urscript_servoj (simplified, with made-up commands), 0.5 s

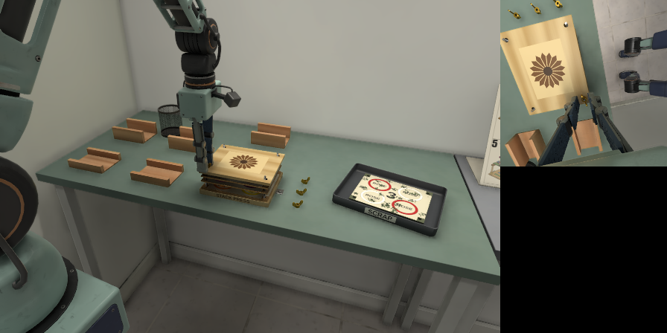R joints 5 28 10 107 -6 45 -91, 498 24 90, 0 0 -100, -99 -16 0, 23. Torso joints 301. Base. Camera -83 -358 478, 79 36 -51, 42 -91 1
servoj([0.0869, 0.4926, 0.1668, 1.8734, -0.1045, 0.7853, -1.5923])
rq_move(213)
set_torso([0.301])
set_base([0.000, 0.000, 0.0000])

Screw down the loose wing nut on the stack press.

servoj([0.0882, 0.4950, 0.1656, 1.8725, -0.1043, 0.7847, -1.5914])
rq_move(255)
set_base([0.000, 0.000, 0.0002])
